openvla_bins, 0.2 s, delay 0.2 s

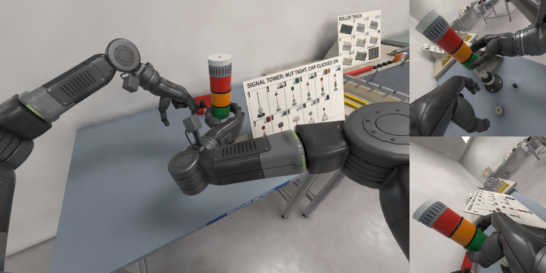R 46 -79 474, -13 -65 75, 99 -13 6, 48, tips 14 15 124, 23 79 125, 6 79 126, -10 43 56, -22 41 51. L -79 -52 516, 4 74 67, -97 19 -15, 67, tips 15 -6 124, 23 -88 125, 6 -87 125, -10 -40 66, -22 -39 60. Base. Head 13 31. Camera 463, -4 -74 -67

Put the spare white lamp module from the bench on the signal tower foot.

129 138 137 128 127 129 89 128 128 128 128 128 128 128 128 128 128 128 128 128 128 128 128 128 128 128 128 128 139 128 123 128 128 131 128 128 130 128 128 128 127 128 128 127 128 128 128 128 128
